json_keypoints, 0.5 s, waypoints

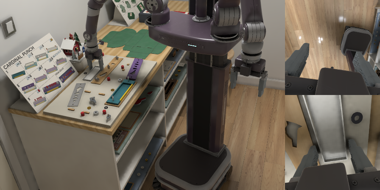R 166 -596 36, -1 1 -100, 28 -96 -1, 66. L 364 423 340, 0 0 -100, 0 -100 0, 94. Base. Camera 1393 782 1048, -63 -53 -56, -60 80 -7
{"right": {"points": [166.4, -596.8, 156.1, 153.3, -555.0, 36.4, 177.7, -637.1, 35.8]}, "left": {"points": [364.2, 423.2, 460.3, 364.0, 366.2, 340.3, 364.0, 480.2, 340.3]}, "base": [0.0, 0.0, 0.000]}

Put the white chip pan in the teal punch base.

{"right": {"points": [165.6, -596.7, 156.0, 154.6, -560.5, 36.2, 175.7, -631.8, 35.8]}, "left": {"points": [364.1, 423.2, 460.3, 363.9, 366.1, 340.4, 363.9, 480.1, 340.3]}, "base": [0.0, 0.1, 0.000]}
